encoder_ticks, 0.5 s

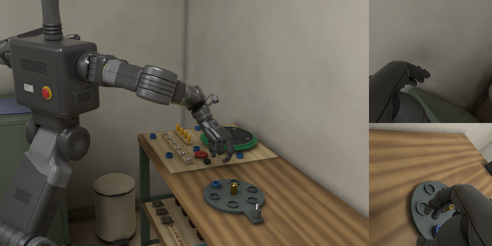R joints 77 114 -100 128 -135 84 -59, 185 -586 95, 4 -2 -100, -12 -99 1, 36, tips 15 21 124, 23 72 125, 6 72 125, -10 40 65, -21 39 59. L joints 32 80 -18 123 56 -91 64, 398 428 224, 0 0 -100, -85 -53 0, 96, tips 15 12 123, 21 -106 124, 4 -106 125, -13 -107 122, -28 -104 102. Torso joints 355. Base. Camera -910 -1147 668, 79 51 -35, 55 -83 3
2922,3343,909,3500,507,3007,1380,36,15,21,124,23,72,125,6,72,125,-10,40,65,-21,39,59,2413,2959,1847,3447,2690,1008,2773,96,15,12,123,21,-106,124,4,-106,125,-13,-107,122,-28,-104,102,355,0,0,2048

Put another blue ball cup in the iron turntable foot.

2901,3141,973,3483,490,3035,1322,36,15,21,124,23,73,125,6,72,125,-10,41,65,-21,39,60,2411,2962,1848,3449,2692,1010,2774,96,15,12,123,21,-106,124,4,-106,125,-13,-107,122,-28,-104,102,355,0,0,2048
